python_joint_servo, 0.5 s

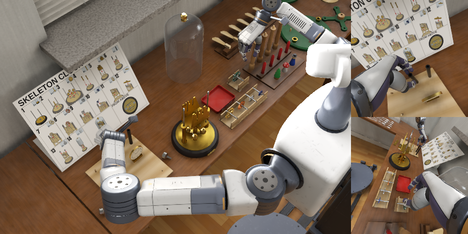R joints 41 51 -24 86 95 -97 -51, 510 -325 205, -17 5 -98, 26 97 0, 18, tips 15 24 124, 15 70 125, 7 43 74, -10 40 66, -21 39 59. L joints 90 51 -121 85 70 -22 58, 643 277 97, 0 -27 -96, -100 0 1, 26, tips 15 -26 124, 24 -67 126, 6 -67 126, -10 -40 66, -22 -39 60. Torso joints 715. Base. Camera -87 645 1322, 43 -40 -81, -70 -71 -2
right.servo_j([0.713, 0.893, -0.416, 1.493, 1.665, -1.689, -0.898])
right.gripper.move(0.018)
right.move_thumb(0.015, 0.024, 0.124)
right.move_index(0.015, 0.070, 0.125)
right.move_middle(0.007, 0.043, 0.074)
right.move_ring(-0.010, 0.040, 0.066)
right.move_little(-0.021, 0.039, 0.059)
left.servo_j([1.574, 0.884, -2.116, 1.480, 1.215, -0.388, 1.007])
left.gripper.move(0.026)
left.move_thumb(0.015, -0.026, 0.124)
left.move_index(0.024, -0.067, 0.126)
left.move_middle(0.006, -0.067, 0.126)
left.move_ring(-0.010, -0.040, 0.066)
left.move_little(-0.022, -0.039, 0.060)
torso.move(0.715)
base.move(0.000, 0.000, 0.000)

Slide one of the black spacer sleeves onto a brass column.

right.move_index(0.015, 0.069, 0.125)
left.servo_j([1.566, 0.882, -2.113, 1.476, 1.206, -0.385, 1.013])
left.gripper.move(0.014)
left.move_thumb(0.015, -0.032, 0.124)
left.move_index(0.024, -0.061, 0.126)
left.move_middle(0.006, -0.062, 0.126)
left.move_little(-0.021, -0.039, 0.060)
